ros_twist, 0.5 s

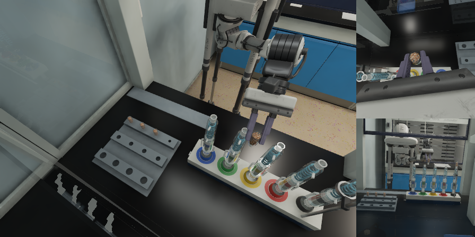R 882 308 443, 69 12 -71, 17 -99 0, 24. Base. Camera 1169 265 862, -47 -32 -82, -51 86 -4

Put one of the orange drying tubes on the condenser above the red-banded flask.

twist: {linear: {x: -0.058, y: 0.230, z: 0.018}, angular: {x: 0.00, y: 0.00, z: 0.00}}
gripper: {position: 0.020}
cmd_vel: {linear: {x: 0.000, y: 0.000}, angular: {z: 0.000}}
